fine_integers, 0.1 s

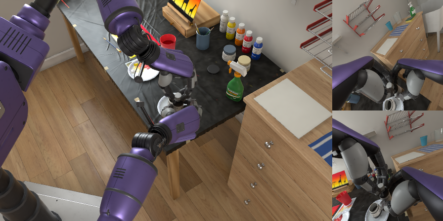R 672 460 199, -29 76 -58, 93 37 2, 38, tips 26 49 217, 41 113 219, 11 114 219, -17 75 98, -39 73 89. L 668 468 269, -2 1 -100, -93 -37 1, 19, tips 26 -58 217, 42 -103 220, 11 -103 218, -17 -73 99, -38 -73 89. Camera 865 -407 1339, -17 58 -80, 97 22 -5
67197,46049,19869,-12650,-18915,-6833,3839,2625,4899,21712,4072,11341,21900,1113,11374,21873,-1736,7533,9802,-3852,7337,8925,66770,46792,26900,-26028,17562,331,1893,2642,-5820,21743,4200,-10321,21953,1056,-10346,21828,-1718,-7350,9856,-3850,-7271,8922

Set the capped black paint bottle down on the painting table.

67288,45936,19889,-12632,-18916,-6849,2372,2849,7197,21113,3961,10007,21529,1134,10591,21607,-1802,7537,9800,-3772,7332,8939,66921,46783,26980,-23219,21105,-80,378,2843,-8208,20949,3886,-9038,21469,1049,-9369,21454,-1820,-7607,9700,-3771,-7256,8874
